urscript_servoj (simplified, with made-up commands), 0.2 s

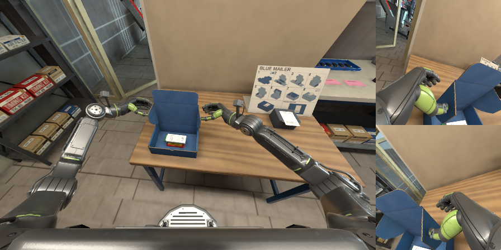R joints 33 44 -44 107 42 -31 86, 543 -80 187, 18 88 -43, 98 -21 -1, 58, tips 14 11 124, 21 83 126, 4 84 125, -13 84 121, -27 86 109. L joints 29 36 -14 82 91 -56 20, 573 198 184, -2 -90 -44, -100 2 1, 58, tips 14 -10 124, 21 -83 125, 4 -84 125, -12 -84 122, -28 -86 109. Torso joints 459. Base. Head 0 50. Camera 100 0 624, 64 0 -77, 0 -100 0
right: servoj([0.5717, 0.7600, -0.7728, 1.8746, 0.7368, -0.5375, 1.5083])
right: rq_move(102)
right: set_thumb([0.014, 0.011, 0.124])
right: set_index([0.021, 0.083, 0.126])
right: set_middle([0.004, 0.084, 0.125])
right: set_ring([-0.013, 0.084, 0.121])
right: set_little([-0.027, 0.086, 0.109])
left: servoj([0.5094, 0.6319, -0.2464, 1.4369, 1.5960, -0.9780, 0.3429])
left: rq_move(101)
left: set_thumb([0.014, -0.010, 0.124])
left: set_index([0.021, -0.083, 0.125])
left: set_middle([0.004, -0.084, 0.125])
left: set_ring([-0.012, -0.084, 0.122])
left: set_little([-0.028, -0.086, 0.109])
set_torso([0.459])
set_base([0.000, 0.000, 0.0000])
set_head([-0.0003, 0.8721])

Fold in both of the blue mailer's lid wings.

right: servoj([0.5527, 0.7086, -0.7569, 1.8931, 0.6656, -0.5819, 1.5400])
right: rq_move(99)
right: set_thumb([0.015, 0.010, 0.124])
right: set_ring([-0.013, 0.084, 0.122])
left: servoj([0.4831, 0.6279, -0.2597, 1.4998, 1.5604, -0.9476, 0.3968])
left: rq_move(100)
left: set_thumb([0.015, -0.010, 0.124])
set_base([0.000, 0.000, 0.0001])
